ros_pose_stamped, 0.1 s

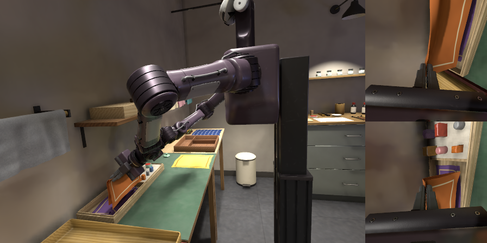R 577 -5 177, 81 0 -59, -59 0 -81, 3. L 578 204 178, 80 0 -59, -59 0 -80, 2. Base. Camera 80 884 519, 27 -95 -17, -96 -26 -7
right_pose: {position: {x: 0.5768, y: -0.0045, z: 0.1772}, orientation: {x: -0.631, y: 0.631, z: -0.320, w: 0.319}}
right_gripper: {position: 0.0025}
left_pose: {position: {x: 0.5777, y: 0.2041, z: 0.1776}, orientation: {x: -0.630, y: 0.632, z: -0.318, w: 0.319}}
left_gripper: {position: 0.0024}
base: {forward: 0.0000, left: 0.0000, turn_left: 0.000}

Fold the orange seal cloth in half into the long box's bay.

right_pose: {position: {x: 0.6030, y: -0.0050, z: 0.1757}, orientation: {x: -0.629, y: 0.627, z: -0.324, w: 0.326}}
right_gripper: {position: 0.0033}
left_pose: {position: {x: 0.6040, y: 0.2039, z: 0.1763}, orientation: {x: -0.627, y: 0.629, z: -0.325, w: 0.326}}
left_gripper: {position: 0.0033}
base: {forward: 0.0000, left: 0.0002, turn_left: 0.000}
